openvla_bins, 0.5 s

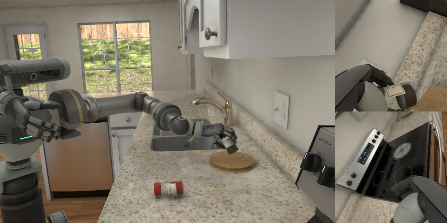R -281 15 687, 91 11 41, 27 59 -76, 81, tips 13 -10 103, 18 89 104, 3 90 105, -11 90 102, -24 88 86. L 238 126 1053, 72 64 25, -66 54 52, 39, tips 13 -13 105, 18 -65 105, 3 -65 105, -10 -62 102, -23 -61 92. Camera 446, -4 -98 -21

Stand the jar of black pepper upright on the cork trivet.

128 128 128 128 128 128 255 128 128 128 128 128 128 128 128 128 128 128 128 128 128 128 146 131 123 195 137 145 78 127 127 128 128 128 128 128 128 128 128 128 128 128 128 128
